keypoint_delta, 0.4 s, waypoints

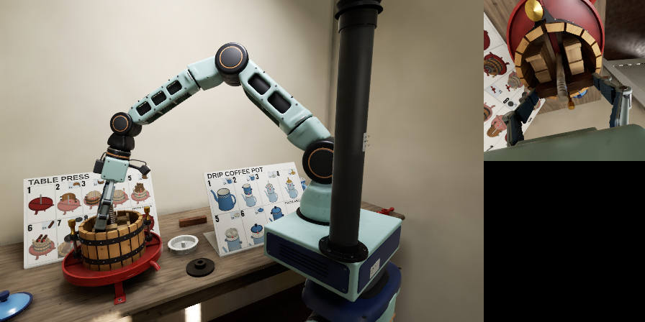R -415 293 685, -29 94 -16, 45 -1 -89, 119. Base. Camera 481, 0 19 98, 100 1 0

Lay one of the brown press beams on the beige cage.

R500502500492501516509500483 B500500500
